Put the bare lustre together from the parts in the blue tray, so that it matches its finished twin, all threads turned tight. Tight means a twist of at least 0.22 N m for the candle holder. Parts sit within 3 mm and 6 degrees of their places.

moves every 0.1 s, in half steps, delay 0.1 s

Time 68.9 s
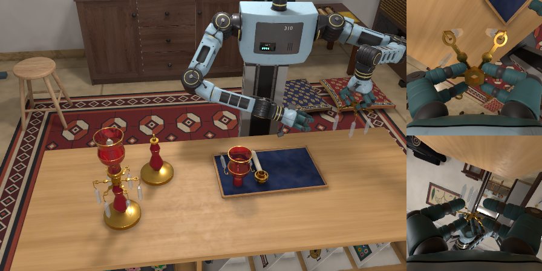C539 R609747568596526487502539592023t519480608i519520609m481520609r481480608e489722608 L648728573500600499424501565021t519519609i519481609m481481609r481519609e699694627

R403524483449456540500t500500501i500500501m500500501r500499501 L498500502500468500500
R403524481449454540500t500501499i500498499m500498499r500502499 L498500502498462500500
R403526481449452538500t500499501i500500501m500500501r500499501 L498500502498458500500
R401528479449452538500t500501499i500497499m500498499r500502499 L498500502500454500500
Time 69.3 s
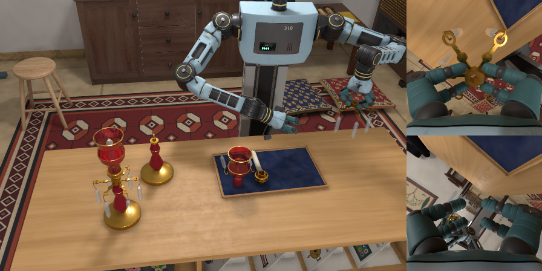C539 R594751566589545499471560574020t519481608i519518608m481518608r481482608e482717609 L648728573500600499414501550021t519519609i519481609m481481609r481519609e699694626

R401528479451452540500t500502499i500496498m500496498r500504498 L498500502500452500500
R403530479452454544500r500504498 L498500502500450500500
R405532479454454546500t500500501i500502501m500501501r500499501 L498500504500448500500
R407534477458454549500 L500500504500448500500
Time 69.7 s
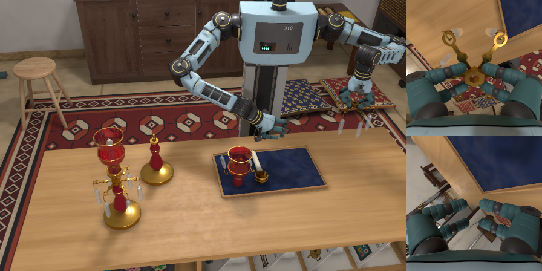C539 R578756562577564505442567546015t519483607i519514607m481515607r481485607e478712609 L648728572500600499403500526021t519519609i519481609m481481609r481519609e699694626

R411534477462454553500 L500500504500448500500
R413536479466454557500r500499501 L500500502500448498500
R417538479470456561500 L498500502500448498500
R421540481474458565500 L498500502500448500500
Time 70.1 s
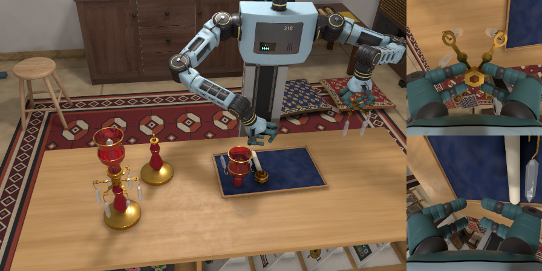C539 R564762559555583506417554515020t519482609i519518609m481518609r481482609e477706607 L648728573501600499400501497021t519519609i519481609m481481609r481519609e699694626

R427542481478462567500 L498500502498448500500t500492495m501512491r501487491
R439546484482468569500 L500500502498448500500
R448550486486474568500 L500500502500448500500
R466554491488480554500 L500500502500448500500
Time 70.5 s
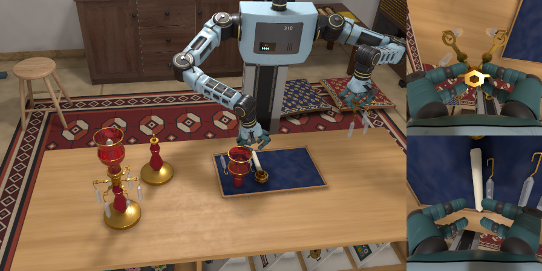C539 R552769556522597504403522492020t519482609i519518609m481518609r481482609e480702602 L648728573501600499405501469021t519519609i519481609m481481609r481519609e699695626

R480552493493488538500 L500500502500448500500
R490538498495494522500 L498498504500448498500
R496522502 L498498504500450498500
L498498504500448498500
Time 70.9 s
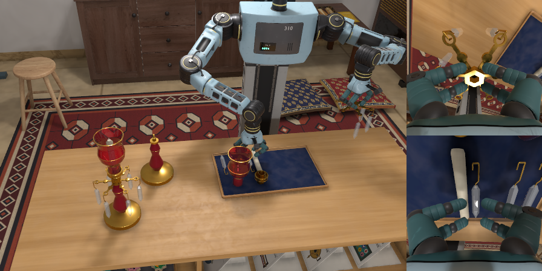C539 R548777554502600501401502485020t519482609i519518609m481518609r481482609e487703598 L648728573501600500418501443021t519519609i519481609m481481609r481519609e699695626

L498500502500448500500
L498500502500448500500
L498502502498450500500
L498500502498452498500
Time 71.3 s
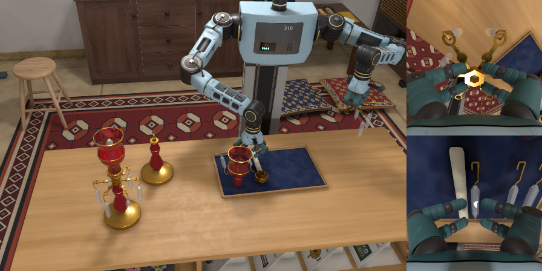C539 R548777555500600500401500485020t519482609i519518609m481518609r481482609e488703598 L648728573501600500438501422021t519519609i519481609m481481609r481519609e698695625

L498500502500454498500
L498500502500458498500
L498500502500462500500
L498500504500468500500
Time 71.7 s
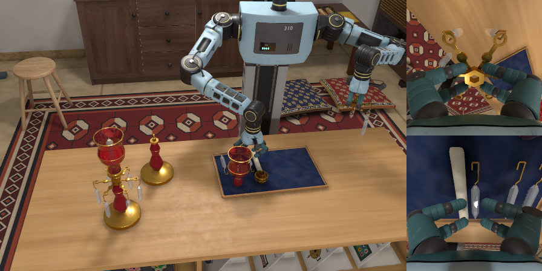C539 R548777555500600500401500485020t519482609i519518609m481518609r481482609e488703598 L648728573502600500459501409021t519519609i519481609m481481609r481519609e698696625

L500500504500474500500
L500500504500480498500
L500500502500484498500
hold
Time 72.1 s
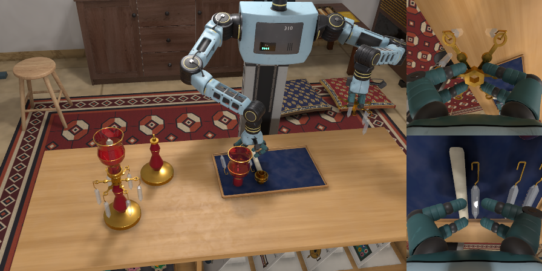C539 R548777555500600500401500485020t519482609i519518609m481518609r481482609e488703598 L648728573502600501473501404021t519519609i519481609m481481609r481519609e698696625

L498500502500494500500
hold
hold
hold
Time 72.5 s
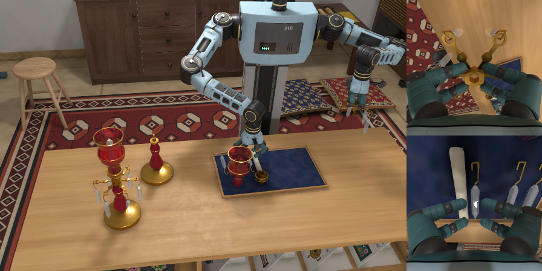C539 R548777555500600500401500485020t519482609i519518609m481518609r481482609e488703598 L648728573502600501476501403021t519519609i519481609m481481609r481519609e698696625

R498490502500504500500
R498478502500510500500
R496470508500528500500
R495470516500548500500
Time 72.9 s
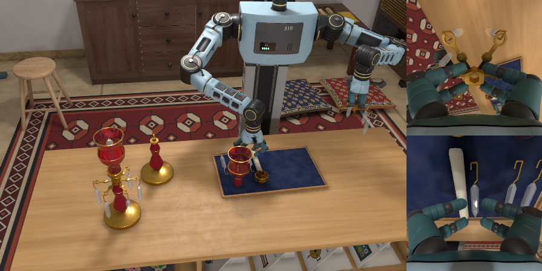C539 R548775555500600500401500488020t519482609i519518609m481518609r481482609e487702598 L648728573502600501476501403021t519519609i519481609m481481609r481519609e698696625

R493474524500564500500 Li501512492m501512492
R489476530500574500500
R487480532502576500500
R485482533502578500500
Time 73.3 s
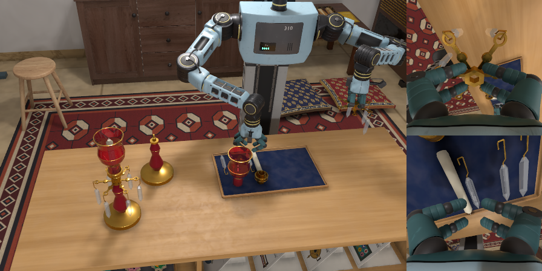C539 R547771558500600500402500522020t519482609i519518609m481518609r481482609e484701599 L648728573502600501476501403021t519519609i519481609m481481609r481519609e698696625

R485484533502578500500e476490513
R483484535502580500500
R483484535502580500500
R481486533502580500500
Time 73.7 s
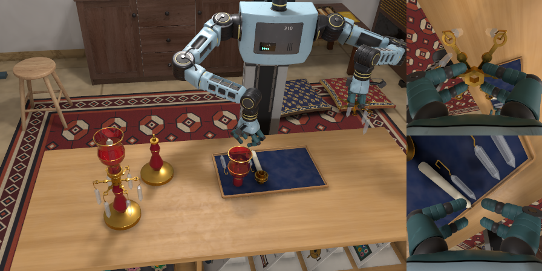C539 R544768563500600500421500561020t519482609i519518609m481518609r481482609e480701602 L648728573502600501476501403021t519519609i519481609m481481609r481519609e698696625

R477488531500580500500
R475488529500578500500
R469490525502578500500
R467492517502578500500
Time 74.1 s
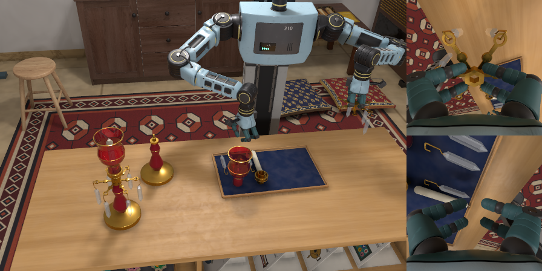C539 R541765568500600500454500589020t519482609i519518609m481518609r481482609e476700605 L648728573502600501476501403021t519519609i519481609m481481609r481519609e698696625

R466496503502580500500
R466500491502580500500
R471504481500580500500
R473508475500578500500
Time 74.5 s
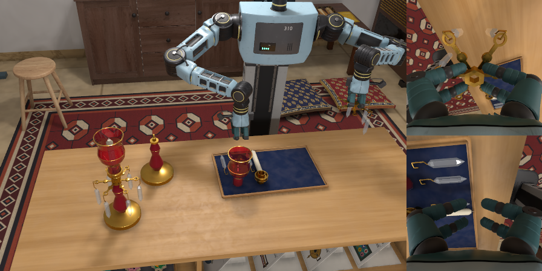C539 R536764568500600501496499600020t519482609i519518609m481518609r481482609e472701609 L648728573502600501476501403021t519519609i519481609m481481609r481519609e698696625

R477510471500578500500
R481512467500578500500
R485512465500580500500e508500492
R487514466500580500500e510500490
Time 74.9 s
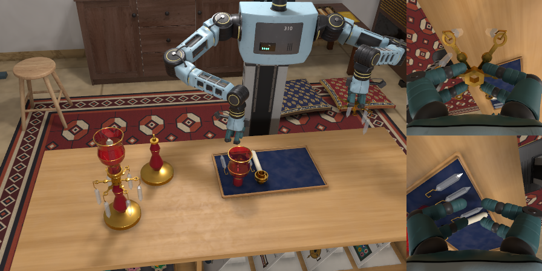C539 R532766563500600501539499592020t519482609i519518609m481518609r481482609e472702609 L648728573502600501476501403021t519519609i519481609m481481609r481519609e698696625

R487516466498580500500
R489518466498578500500
R491520468498578500500
R493522470500578500500
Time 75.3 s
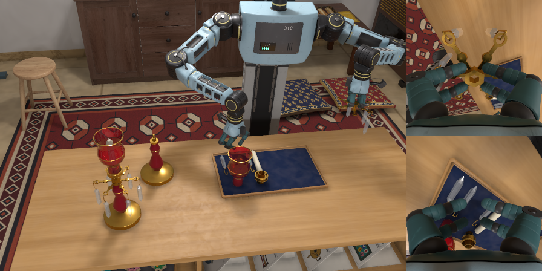C539 R531768558500600501575499567020t519482609i519518609m481518609r481482609e473702608 L648728573502600501476501403021t519519609i519481609m481481609r481519609e698696625

R495526474500578500500
R495530478500574500500
R497536484498560500500
R498540492498542500500
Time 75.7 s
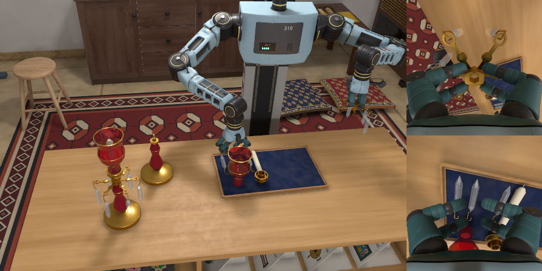C539 R530772553500600501595500530020t519482609i519518609m481518609r481482609e476705607 L648728573502600501476501403021t519519609i519481609m481481609r481519609e698696625

R498534498498524500500
hold
hold
hold
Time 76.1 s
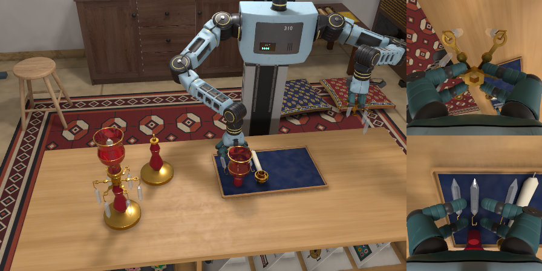C539 R529777552500600500599500516020t519482609i519518609m481518609r481482609e478708607 L648728573502600501476501403021t519519609i519481609m481481609r481519609e698696625

hold
R502518504
R504536506
R504546506500502500500
R502542504
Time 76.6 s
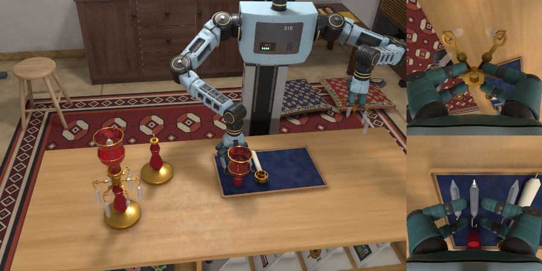C539 R530779553500600500599500516020t519482609i519518609m481518609r481482609e478708607 L648728573502600501476501403021t519519609i519481609m481481609r481519609e698696625

R504532504
R510522504
R516516505
R518514505
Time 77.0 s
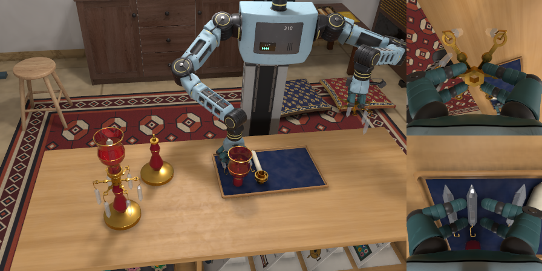C539 R531785553500600500599500515020t519482609i519518609m481518609r481482609e480711607 L648728573502600501476501403021t519519609i519481609m481481609r481519609e698696625

R514514502
hold
R502508502
hold
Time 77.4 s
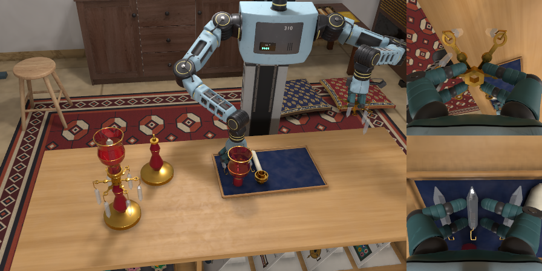C539 R533786553500600500599500515019t519482609i519518609m481518609r481482609e481712606 L648728573502600501476501403021t519519609i519481609m481481609r481519609e698696625

Rt500505500i500496500m500495500r500505500
hold
Ri500496501
Rt500499501i500500501m500500501r500500501
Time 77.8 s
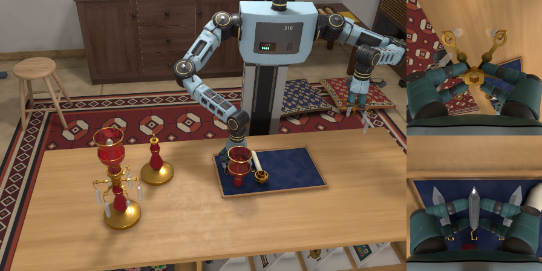C539 R533786553500600500599500515013t519486608i519515608m481514609r481485609e481712606 L648728573502600501476501403021t519519609i519481609m481481609r481519609e698696625

Rt500500499i500498499m500498499r500502499
Rt500502499i500497498m500497498r500504498
hold
Rr500503498 Lt500492494i501512492m501512493r501487490
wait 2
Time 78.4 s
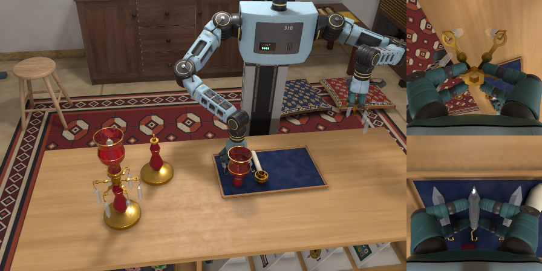C539 R533786553500600500599500515012t519486608i519514608m481514608r481486608e481712606 L648728573502600501476501403021t519519609i519481609m481481609r481519609e698696625

hold
hold
hold
hold
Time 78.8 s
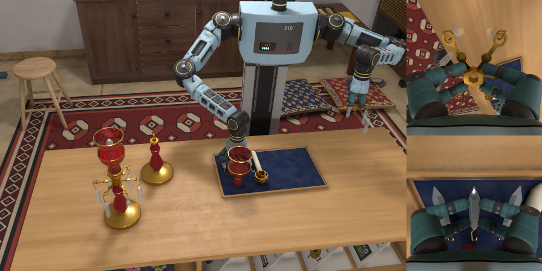C539 R533786553500600500599500515012t519486608i519514608m481514608r481486608e481712606 L648728573502600501476501403021t519518608i519481610m481480610r481518608e698696625

R500492502
R500474502498498500500
R504450504492494498500 Lt500493496i501513490m501513491r501488492
R510430510484488497500
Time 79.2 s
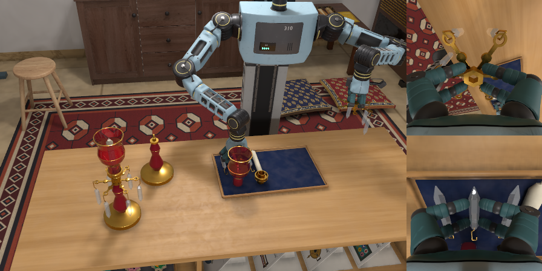C539 R533784553500600500599500516012t519486608i519514608m481514608r481486608e481712606 L648728573502600501476501403021t519518608i519481610m481480610r481518608e698696625

R523416517474480495500
R537408521466474493500e459462517
R549404524462470489500t500502499i500497499m500497499r500503499e465464515
R559404524462470487500r500502500e470466513
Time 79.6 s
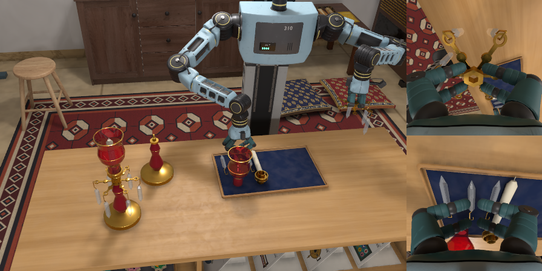C539 R537771555504599485597500526008t519487608i519512607m481512607r481488607e475707608 L648728573502600501476501403021t519518608i519481610m481481610r481518608e698696625

R555420522468474487500t500504501i500497502m500497502r500503502
R537448515478482491500m500497502
Rt500503502i500497502m500497502r500503502
Rt500504501i500496501m500496501r500504501
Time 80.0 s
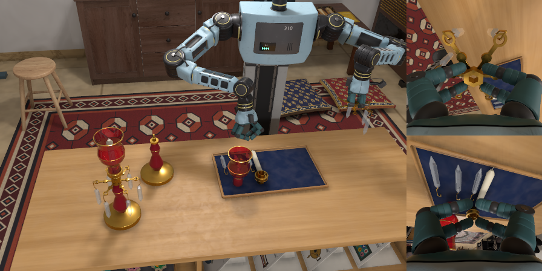C539 R545759558512595470592500538002t519491608i519509608m481508609r481491608e471703610 L648728573502600501476501403021t519518608i519481610m481481610r481518608e698696625

Rt500504500i500495500m500496500r500504500
Rt500501499i500498499m500498499r500502499
R498504500502502500500t500501498i500498498m500498498
R490512498506504502500t500497499i500502499m500502499r500498499 Lt500493497i501514490m501513490r501489493
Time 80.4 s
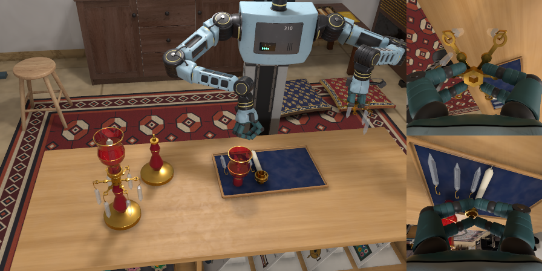C539 R545758558513594470592500539000t519493609i519507609m481506609r481493609e471703611 L648728573502600501476501403021t519518608i519481610m481481610r481518608e698696625

R480524489514508504500t500492500i500508500m500508500r500492500
R467538481524514507500t500489500i500511500m500511500r500489500
R455550474534520509500
R451564470540524511500m500506500
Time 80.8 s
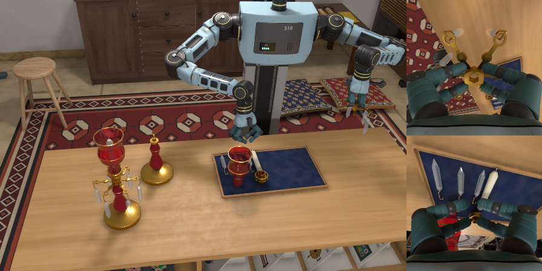C539 R542762556509597477594499535013t519485609i519514609m481514609r481485609e472703610 L648728573502600501476501403021t519519609i519481610m481481609r481519609e698696625

R457572474540524513500
R471572483532520511500
R484562491520514509500
R494542498
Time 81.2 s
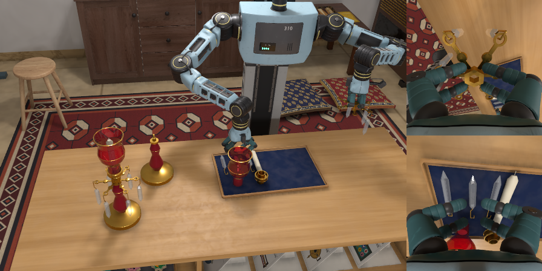C539 R536773552501600497597499523020t519482609i519518609m481518609r481482609e478706605 L648728573502600501476501403021t519519609i519481610m481481609r481519609e698696625

hold
R498508502
R498504502500500500500
R498502502
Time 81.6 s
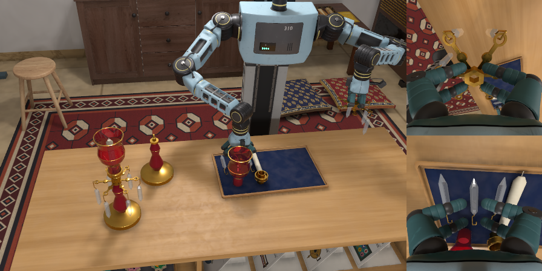C539 R535777552500600500598500521020t519482609i519518609m481518609r481482609e481708604 L648728573502600501476501403021t519519609i519481610m481481609r481519609e698696625

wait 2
R500512502
R500526504
R500540504
R500548504
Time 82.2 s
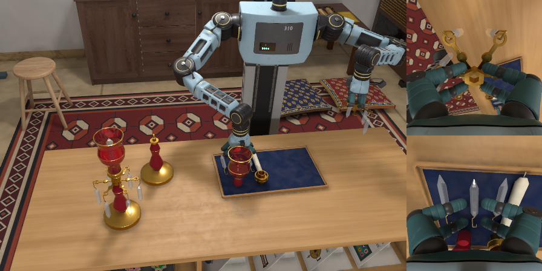C539 R535779552500600500598500521020t519482609i519518609m481518609r481482609e481709604 L648728573502600501476501403021t519519609i519481610m481481609r481519609e698696625

R500546502
R498538502
R498526502
hold
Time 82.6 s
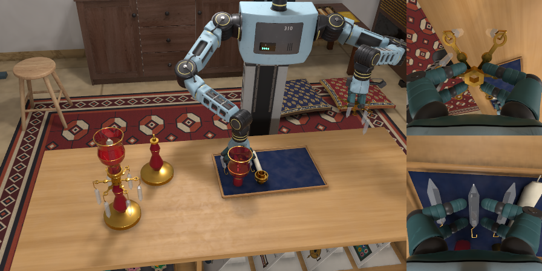C539 R535786552500600500598500521020t519482609i519518609m481518609r481482609e483711604 L648728573502600501476501403021t519519609i519481610m481481609r481519609e698696625

hold
Rt500502501i500498501m500498501r500502501
Rt500504501i500496501m500495501r500505501
Rt500504501i500496501
Rt500505500i500495500m500495500r500505500
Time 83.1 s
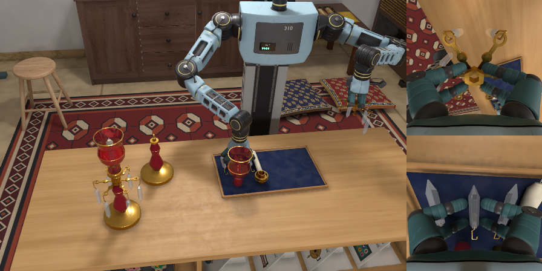C539 R535786552500600500598500521016t519484609i519516609m481516609r481484609e483712604 L648728573502600501476501403021t519519609i519481610m481481609r481519609e698696625

Rt500500499i500499500m500499500r500501500
R500508502t500501499i500497498m500497498r500503498
Rt500502498m500496497r500504497
Ri500497498
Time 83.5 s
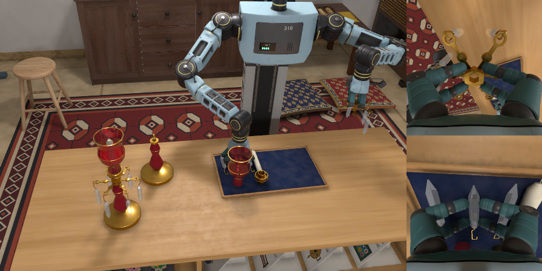C539 R535786552500600500598500520012t519486609i519514609m481514609r481486609e483712604 L648728573502600501476501403021t519519609i519481610m481481609r481519609e698696625

Rt500502499m500497498
Lt500492495i501513489m501512491r501488493
hold
hold
hold
